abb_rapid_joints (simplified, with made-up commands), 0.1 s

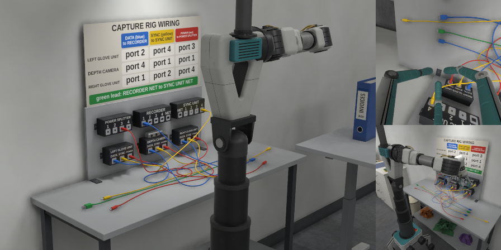R joints 74 89 -91 128 57 -75 -27, 463 -503 242, 27 -23 -94, 31 94 -14, 28, tips 0 -20 199, 18 10 200, -18 10 199. Torso joints 486. Base. Camera -1193 1428 843, 68 -69 -26, -71 -70 1
MoveAbsJ [73.5,88.9,-91.2,128.2,56.9,-74.6,-26.7], v10, fine, tool0;
g_MoveTo 27.8;
Set_thumb [0.0,-20.5,199.3];
Set_index [17.6,9.9,199.5];
Set_middle [-17.6,10.0,199.2];
Set_torso [485.8];
Set_base [0.0,0.0,0.0];

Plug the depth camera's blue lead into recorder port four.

MoveAbsJ [71.9,89.4,-91.8,129.3,56.0,-77.6,-14.8], v150, fine, tool0;
Set_thumb [0.0,-20.4,199.3];
Set_index [17.9,10.0,199.6];
Set_middle [-17.7,10.0,199.1];
Set_base [-0.1,0.0,0.0];
